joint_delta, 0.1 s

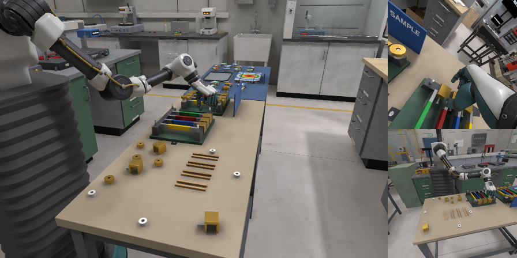R joints 30 20 66 -16 -82 67, 525 -496 943, 0 1 -100, 26 -96 -1, 28, tips 15 17 124, 15 77 125, 7 43 71, -10 41 62, -22 40 56. Torso joints 459. Base. Camera -467 -1042 1381, 77 48 -43, 52 -85 -1

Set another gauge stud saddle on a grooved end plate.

R508508531509464483499t500500500i500499500m500500503r500500501l500500501 B500500500
